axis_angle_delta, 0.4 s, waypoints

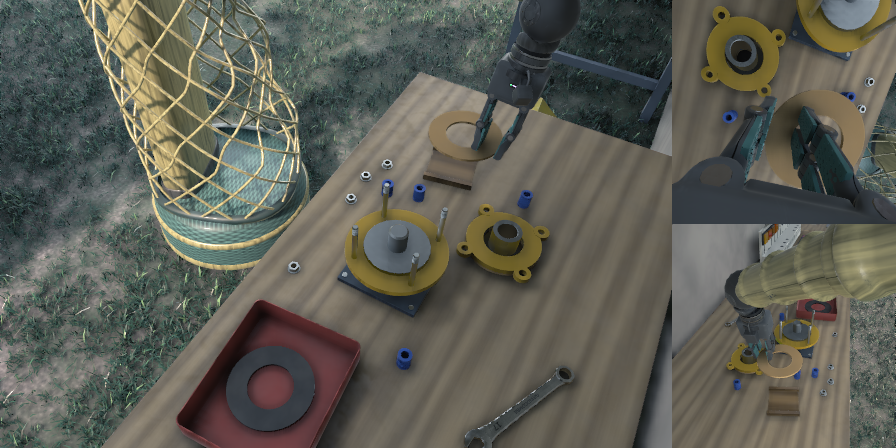R 767 -514 158, -16 -19 -97, -93 35 8, 30. Camera 627 -1288 815, -12 63 -77, 98 18 0

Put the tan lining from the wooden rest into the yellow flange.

position: -3.4 -8.3 3.1; rotation: -0.32 0.91 -0.26 0.3; gripper: 2.0
